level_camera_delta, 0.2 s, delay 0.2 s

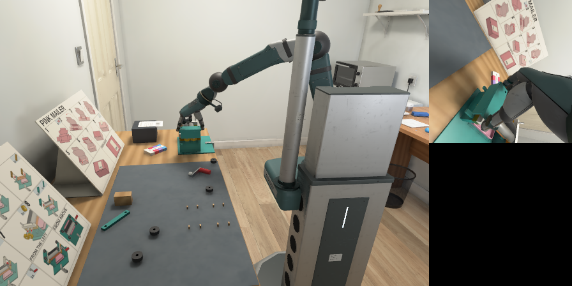R -99 406 1105, -3 95 32, -99 1 -13, 63, tips 15 -6 124, 15 98 126, 6 45 62. Base. Camera 527, 0 39 92, 100 -1 0

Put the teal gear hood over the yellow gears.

R499505500500500500485t500508501i500492502m500500500 B500500500
